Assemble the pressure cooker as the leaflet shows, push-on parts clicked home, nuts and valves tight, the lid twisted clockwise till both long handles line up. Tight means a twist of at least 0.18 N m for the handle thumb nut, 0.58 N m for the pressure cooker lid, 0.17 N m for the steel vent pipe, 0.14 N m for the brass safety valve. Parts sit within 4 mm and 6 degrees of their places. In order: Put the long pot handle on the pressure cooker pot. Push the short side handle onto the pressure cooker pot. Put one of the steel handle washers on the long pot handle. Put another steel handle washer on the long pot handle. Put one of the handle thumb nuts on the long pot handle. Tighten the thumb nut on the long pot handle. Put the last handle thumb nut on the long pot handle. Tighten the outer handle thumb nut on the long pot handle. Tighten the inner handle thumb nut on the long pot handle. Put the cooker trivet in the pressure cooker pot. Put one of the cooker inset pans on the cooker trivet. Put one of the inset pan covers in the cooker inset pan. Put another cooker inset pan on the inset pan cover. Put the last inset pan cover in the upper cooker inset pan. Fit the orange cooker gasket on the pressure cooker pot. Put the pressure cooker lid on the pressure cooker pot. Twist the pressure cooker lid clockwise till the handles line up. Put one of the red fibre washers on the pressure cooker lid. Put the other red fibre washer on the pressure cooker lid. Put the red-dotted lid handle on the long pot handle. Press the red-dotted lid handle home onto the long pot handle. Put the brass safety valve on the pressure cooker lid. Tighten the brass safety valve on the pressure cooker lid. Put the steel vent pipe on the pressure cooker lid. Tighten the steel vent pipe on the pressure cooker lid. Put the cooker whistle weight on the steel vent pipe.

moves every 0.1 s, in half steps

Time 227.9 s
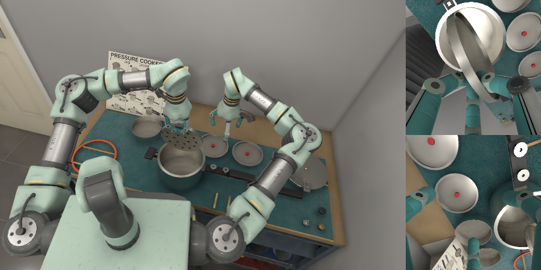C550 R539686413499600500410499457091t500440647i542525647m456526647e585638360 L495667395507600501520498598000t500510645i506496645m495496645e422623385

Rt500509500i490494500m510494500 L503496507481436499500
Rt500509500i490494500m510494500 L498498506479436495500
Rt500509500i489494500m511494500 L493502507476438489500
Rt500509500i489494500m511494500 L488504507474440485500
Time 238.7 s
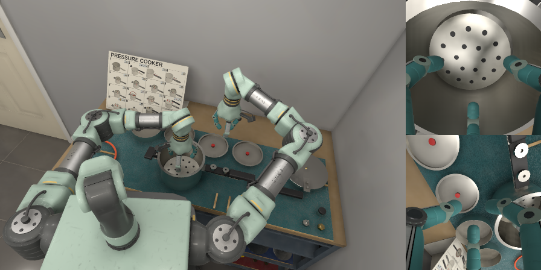C550 R539686413499600500410499457036t500474646i523513647m478513646e585638360 L495716396500600500420500561086t500551647i544475646m456475646e425661389

L499464497
L499438497
L492422497
L471410497
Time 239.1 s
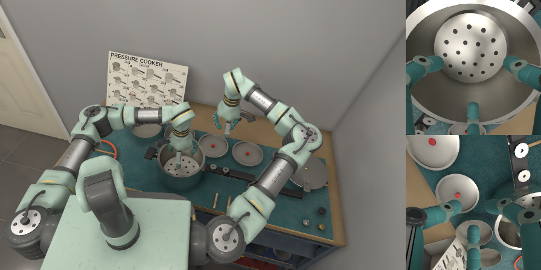C550 R539686413499600500410499457036t500474646i523513647m478513646e585638360 L495707396500600500420500561086t500551647i544475646m456475646e426655390

L445408496e454448503
L424416494
L421430492
L434448494
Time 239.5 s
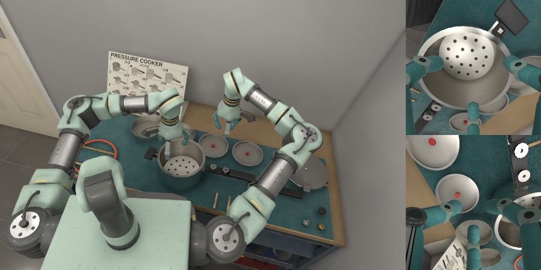C550 R539686413499600500410499457036t500474646i523513647m478513646e585638360 L484693396500600501420500561086t500551647i544475646m456474646e415646390

L455464496
L476480496
hold
hold
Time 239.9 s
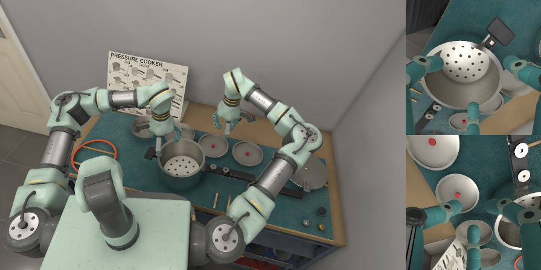C550 R539686413499600500410499457036t500474646i523513647m478513646e585638360 L479688395500600500420500561086t500551647i544475646m456474646e410642389

hold
hold
B501503504
B504510517
L496498499 B507521536
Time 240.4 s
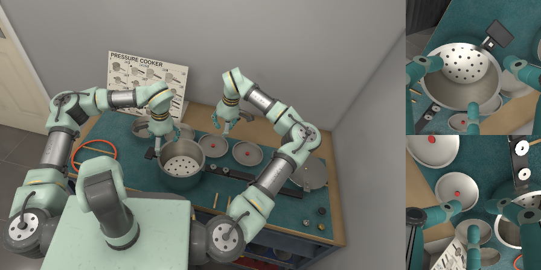C550 R537686414499600500410499456036t500474647i523513647m478513646e582638363 L476688396499600500420499559086t500551647i544475646m456474646e407642389

R487496501499500497500 B510531553
R484496501 L486500503499500497500 B512538564
B513541568
B513539565
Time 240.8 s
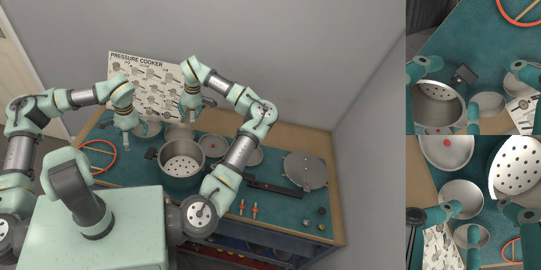C550 R499686429500600500419500441036t500474647i523513647m478513646e553637386 L442688401500600500411500545086t500551647i544475646m456474646e376643382

B511533556
B508524541
B504513522
hold
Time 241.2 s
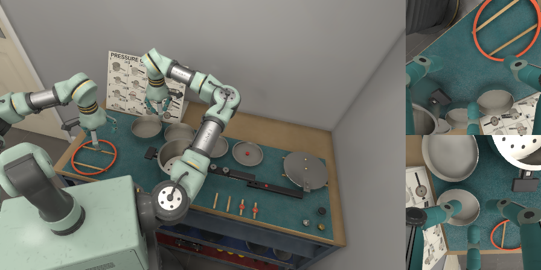C550 R471685435501600500427501432036t500474646i523513647m478513646e532638398 L418688400501600500406500534086t500551647i544475646m456474646e356642374

hold
hold
hold
hold
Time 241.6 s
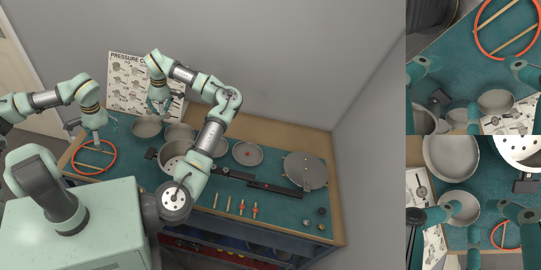C550 R473686435500600500427500432036t500474646i523513647m478513646e531638398 L420688400500600500406500534086t500551647i544475646m456474646e356642374

hold
hold
hold
R492510504t500498500i501501500m498501500 L489498495
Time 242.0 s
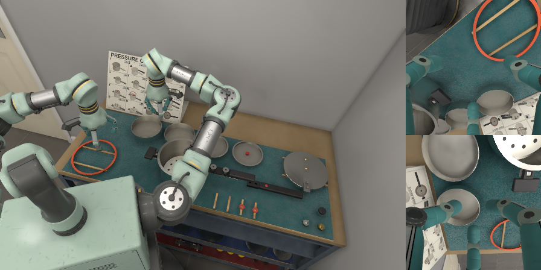C550 R472686435500600500427500432036t500474646i523513647m478513646e531638398 L419688400500600500406500534086t500551647i544475646m456474646e356643374

R480526515t500490500i509505500m491505500 L472498491
R461552532500498500500t500482500i516509500m484509500 L449498487
R448572544t500476500i521512500m479512500 L433496481
R437592556t500477500i521512500m479512500 L426496481
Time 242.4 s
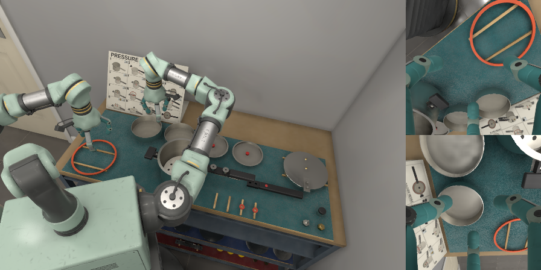C550 R467694440500600500427500432068t500457647i536521647m464521647e525642402 L413688399500600500406500534086t500551647i544475646m456474646e349643371

R432600560500498500500 L429496480
R435598560t500492500 L444496483
R442588553503496499500 L460496487
R456566540 L480496491
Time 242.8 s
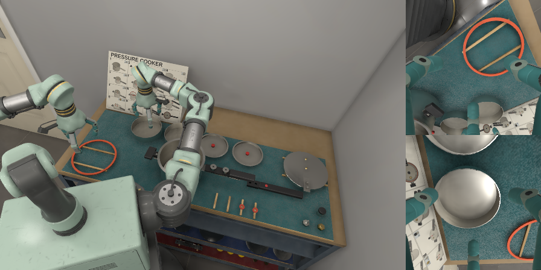C550 R456711451500600499428499431100t500442647i550529647m450529647e510652407 L402688396500600500406500534086t500551647i544475646m456474646e340642366

R470544526 L492498494
R487520513
R495506504
hold
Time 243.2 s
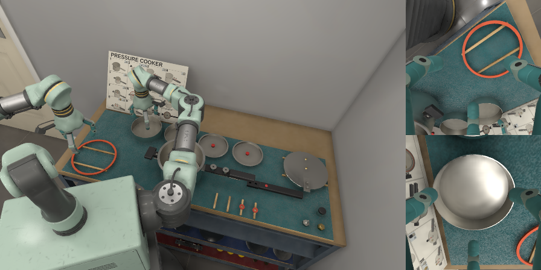C550 R452718455501600500429500430100t500441647i550529647m450529647e504656408 L401688396500600500406500534086t500551647i544475646m456474646e339642366

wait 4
L501498498
hold
hold
R499514497t500504500i498499500m503498500
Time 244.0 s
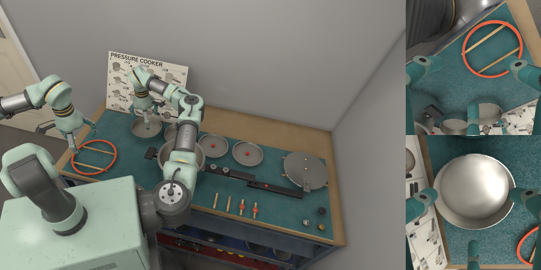C550 R452718455500600500429500430100t500442647i550529647m450529647e504656408 L401688396500600500406500534086t500551647i544475646m456474646e339642366

R498532496499500502500t500508500i493496500m508495500
R497560498t500503500i498499500m502498500
R497570498t500498500i501501500m499501500
R498566496
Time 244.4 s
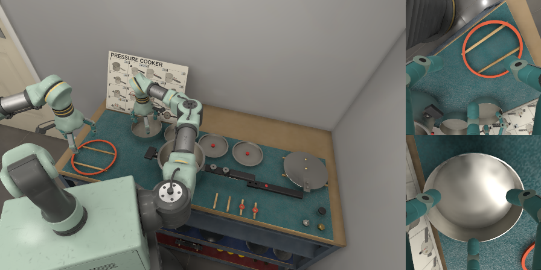C550 R451728455500600499429499430094t500445647i548528647m453527647e503661407 L401688396500600500406500534086t500551647i544475646m456474646e339642366

R499546497
R499522497
Rm499500500
hold
hold
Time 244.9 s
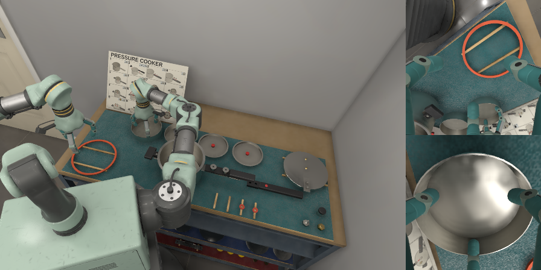C550 R451733455500600500429499430097t500443647i549528647m452528647e502665407 L401688396500600500406500534086t500551647i544475646m456474646e339642366

Rt500492500i507504500m492505500
Rt500483500i514508500m485509500
Rt500483500i515508500m485509500
Rt500484499i515508499m484508499
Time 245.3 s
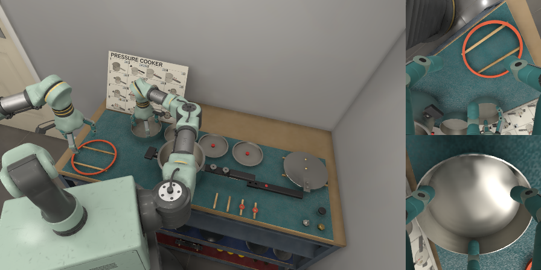C550 R451733455500600500429500430107t500437649i553530649m448530649e502665407 L401688396500600500406500534086t500551647i544475646m456474646e339642366

R501500498t500483497i517510497m482510497
Rt500481495i519511494m480511494
Rt500480494i521513493m478513493
Rt500477493i523514492m476514492
Rt500474492i525516490m474515490
Rt500473492i527517489m472517489
Rt500472491i529518488m470518487
Rt500471490i531520486m468519485
Rt500470489i533521484m466520483
Rt500469489i535522483m464522482
Rt500468489i537523481m462523481
Ri539525479m460524479
Rt500467488i541526477m458526477
Rt500466488i542527476m456527476
Rt500465487i543527475m455527474
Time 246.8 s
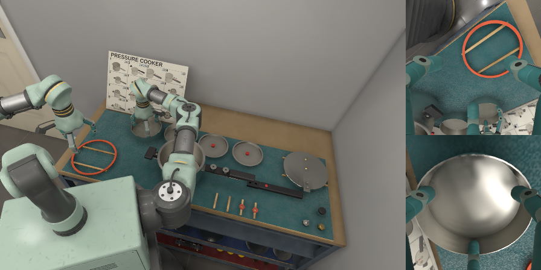C550 R451733455500600500429500430108t500439648i553532650m447531649e502665407 L401688396500600500406500534086t500551647i544475646m456474646e339642366

R501500496t500464487i544527475m454527474
Rt500463487
Rt500462487i545527474
Rt500462486i546527473
Ri546526473
Rt500461485
hold
hold
Rt500460486
Ri547526473
Rm454526473
hold
hold
hold
Ri547526473
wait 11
Ri547525473
hold
hold
hold
hold
R501494498
R501486498
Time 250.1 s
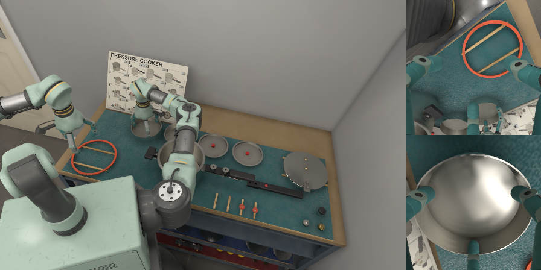C550 R451733455499600499429499430108t500438647i553531650m447531650e503665407 L401688396500600500406500534086t500551647i544475646m456474646e339642366

R502468497
R505444493
R514420480
R527404460
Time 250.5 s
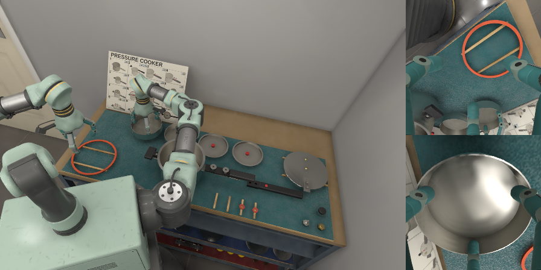C550 R452725454500600500429500430108t500438647i554531650m447531650e505660407 L401688396500600500406500534086t500551647i544475646m456474646e339642366

R541396443
R554394428
R561400418i546527473
R565406411
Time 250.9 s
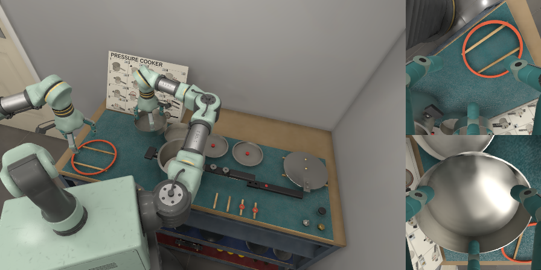C550 R461707443500600500429500430108t500437647i554530650m447532650e520650404 L401688396500600500406500534086t500551647i544475646m456474646e339642366

R570420405
R576438399500502500500
R581460393
R584478388
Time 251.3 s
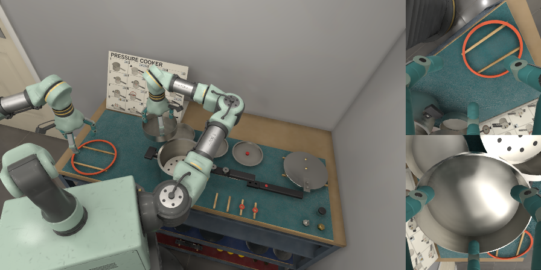C550 R474696426499600501428500431108t500437647i554530650m447532650e538644396 L401688396500600500406500534086t500551647i544475646m456474646e339642366

R583490385m453525473
R585498383
R581510388
R576526397i546527473
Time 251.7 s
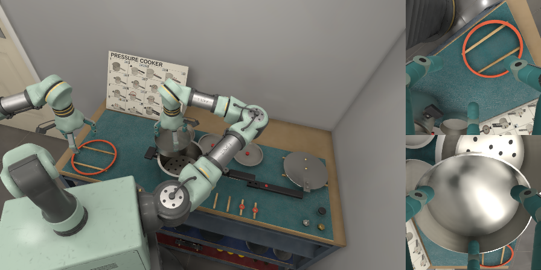C550 R489695406499600501428500431108t500437647i554530650m447531649e555646383 L401688396500600500406500534086t500551647i544475646m456474646e339642366

R557552420
R533574452
R511578481
R501564496
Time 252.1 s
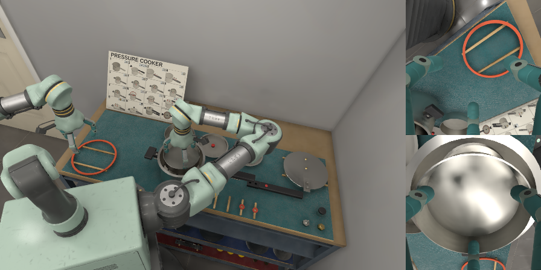C550 R496707395499600501428500431108t500437647i554530650m447531649e563652375 L401688396500600500406500534086t500551647i544475646m456474646e339643366

R497538498
Ri546528473
hold
R499496497500500500500
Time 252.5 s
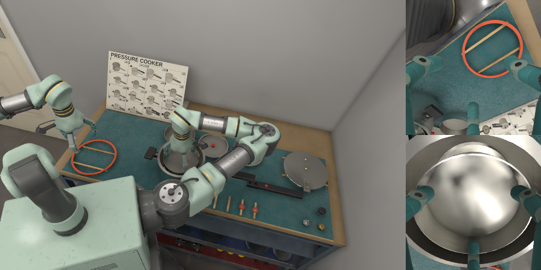C550 R496713395499600500428500431108t500437647i553530650m447531649e563654375 L401688396500600500406500534086t500551647i544475646m456474646e339642366

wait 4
Rm453525473
hold
hold
hold
Ri546528473
hold
hold
hold
Rm453524473
hold
hold
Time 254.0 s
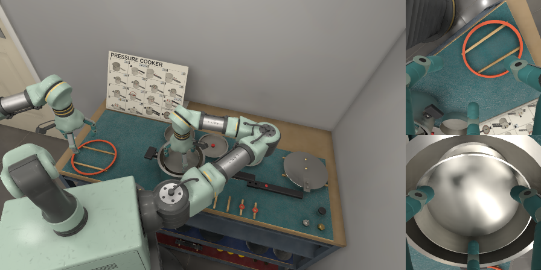C550 R496713396499600500428500431108t500437647i553531650m446531649e563654375 L401688396500600500406500534086t500551647i544475646m456474646e339642366

Ri546528473
hold
hold
hold
hold
hold
hold
hold
hold
hold
hold
Rm453525473
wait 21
Rm454526473
Ri546529473
hold
hold
Rm453526474
hold
hold
Ri546528473
hold
hold
hold
hold
hold
Rm455526472
hold
Ri547527473
Rm454526473
hold
Ri546528473
hold
R498500499
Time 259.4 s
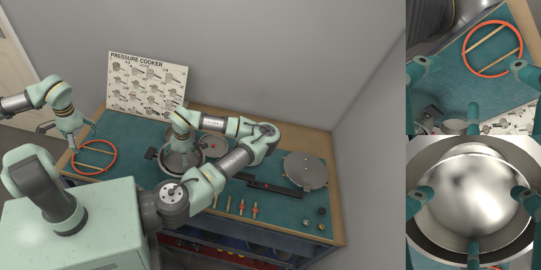C550 R496713395499600500428500431108t500437647i553531650m446531650e563654375 L401688396500600500406500534086t500551647i544475646m456474646e339642366

R497514498
R497530498499500502500
R498550496
R498560496
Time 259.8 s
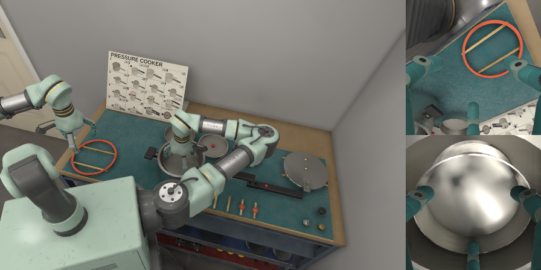C550 R496719396499600499428499431108t500437647i553531650m446531650e563657375 L401688396500600500406500534086t500551647i544475646m456474646e339642366

R498558496
R497544498
R498528499
R499518497
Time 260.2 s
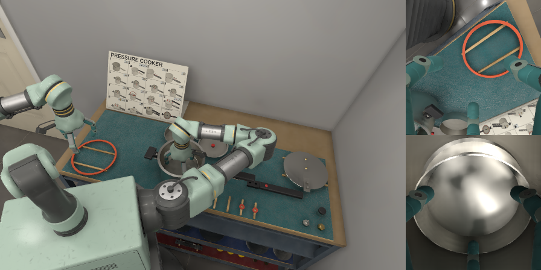C550 R496727396499600499428499431108t500437647i553531650m446531650e563661375 L401688396500600500406500534086t500551647i544475646m456474646e339642366

R499508497
hold
hold
L498498499
hold
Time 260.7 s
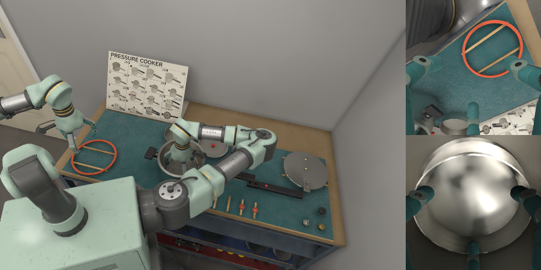C550 R496728396498600499428498431108t500437647i553531650m446531650e563661374 L401688396500600500406500534086t500551647i544475646m456474646e339642366

hold
hold
Rm454527473
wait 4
Rt500474493i531519485m469518486
Rt500500499i506504496m495503496
Rt500503500i500500497m501500497
Rt500503500i497498498m504498498
Rt500503500i499499499m502498499
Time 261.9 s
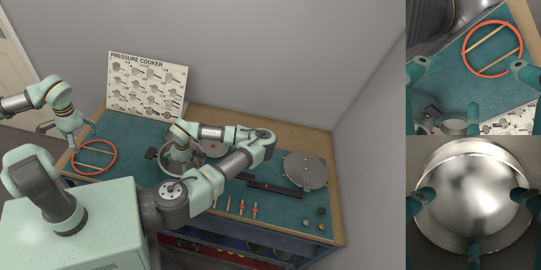C550 R496728396498600499428498431103t500440647i551529647m449530647e563661374 L401688396500600500406500534086t500551647i544475646m456474646e339642366

Rt500503500i497498500m503497500
Rt500503500i498499500
Rt500503500i494496500m507496500
Rt500520499i473484496m527484496
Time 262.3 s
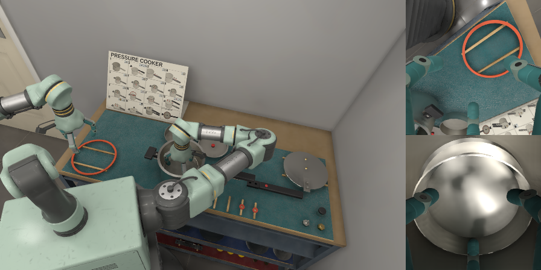C550 R496728395499600499428499431092t500444647i546527647m454526647e563661375 L401688396500600500406500534086t500551647i544475646m456474646e339642366

Rt500501500i497498500m503498500
Ri507504500m493504500
hold
Rm492505500
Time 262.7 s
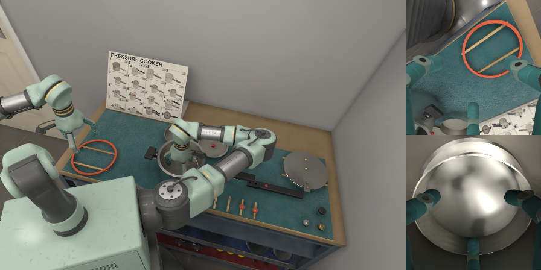C550 R496728395499600500428499431093t500445647i547527647m454526647e563661375 L401688396500600500406500534086t500551647i544475646m456474646e339642366

R499484497
R499466497
R499434497
R499406497
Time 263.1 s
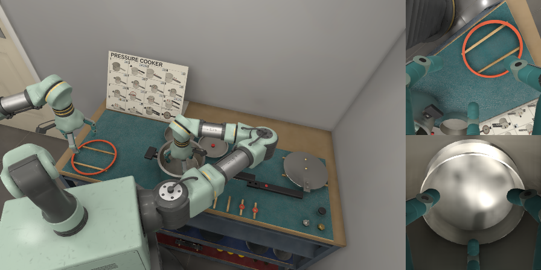C550 R496721395499600500428499431095t500444647i548528647m452528647e563659374 L401688396500600500406500534086t500551647i544475646m456474646e339642366

R501388498501500498500
R501386498
R499406497
R499432497
